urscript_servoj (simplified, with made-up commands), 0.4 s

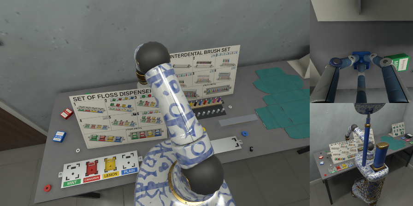R joints -18 56 -10 88 13 37 -56, 573 99 20, 1 0 -100, 54 84 0, 15, tips 0 -15 147, 13 8 146, -13 8 147. Torso joints 569. Base. Head -10 57. Camera 10 139 800, 54 -10 -83, -17 -98 0
servoj([-0.3090, 0.9800, -0.1726, 1.5294, 0.2352, 0.6464, -0.9821])
rq_move(229)
set_thumb([0.000, -0.015, 0.147])
set_index([0.013, 0.008, 0.146])
set_middle([-0.013, 0.008, 0.147])
set_torso([0.569])
set_base([0.000, 0.000, 0.0000])
set_head([-0.1741, 0.9878])

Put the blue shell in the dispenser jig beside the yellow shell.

servoj([-0.3091, 0.9808, -0.1724, 1.5289, 0.2353, 0.6458, -0.9819])
rq_move(255)
set_thumb([0.000, -0.006, 0.146])
set_index([0.008, 0.004, 0.147])
set_middle([-0.006, 0.004, 0.147])
